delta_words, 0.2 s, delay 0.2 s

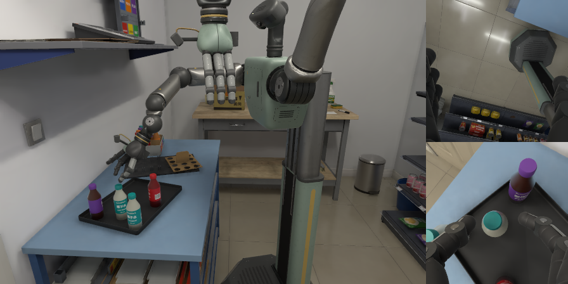R -364 450 947, -54 77 -35, -56 -1 83, 49, tips 0 -34 145, 23 99 133, 0 32 146, -23 102 129. L 3 95 646, 0 100 0, -18 0 98, 126, tips 0 76 145, 23 -74 147, 0 -74 147, -23 -74 147. Base. Camera 636, 0 32 95, 100 1 0

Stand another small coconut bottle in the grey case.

R down 2 near 7 tipaway 0 open 1t500499500i500504496m500500500r500499501 L right 0 B500500500
